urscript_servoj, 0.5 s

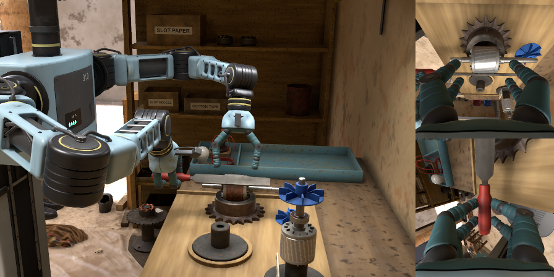R joints 78 40 -91 129 -103 50 -3, 327 54 919, 1 64 -77, 6 -77 -64, 15, tips 19 -16 130, 19 16 130, -19 17 130, -19 -17 131. L joints 90 46 -89 100 -78 75 57, 484 106 946, 1 -33 -94, 100 6 -1, 81, tips 19 48 131, 19 -49 131, -19 -48 132, -19 48 131. Torso joints 659. Camera 605 -1007 1346, -17 94 -29, 98 17 0
servoj([1.3619, 0.6906, -1.5846, 2.2555, -1.7984, 0.8697, -0.0530]) # right
rq_move(221) # right
set_thumb([0.019, -0.016, 0.130]) # right
set_index([0.019, 0.016, 0.130]) # right
set_middle([-0.019, 0.017, 0.130]) # right
set_ring([-0.019, -0.017, 0.131]) # right
servoj([1.5779, 0.7965, -1.5584, 1.7503, -1.3697, 1.3066, 0.9923]) # left
rq_move(70) # left
set_thumb([0.019, 0.048, 0.131]) # left
set_index([0.019, -0.049, 0.131]) # left
set_middle([-0.019, -0.048, 0.132]) # left
set_ring([-0.019, 0.048, 0.131]) # left
set_torso([0.659])

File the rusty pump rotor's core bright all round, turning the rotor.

servoj([1.2252, 0.8431, -1.5944, 2.3568, -1.8895, 0.6690, -0.1122]) # right
rq_move(255) # right
set_thumb([0.018, 0.015, 0.113]) # right
set_index([0.018, -0.030, 0.092]) # right
set_middle([-0.019, -0.031, 0.087]) # right
set_ring([-0.019, 0.032, 0.084]) # right
servoj([1.6522, 0.6433, -1.6096, 1.6895, -1.4315, 1.4451, 1.1046]) # left
rq_move(69) # left
set_thumb([0.019, 0.049, 0.131]) # left
set_index([0.019, -0.048, 0.131]) # left
set_middle([-0.019, -0.049, 0.131]) # left
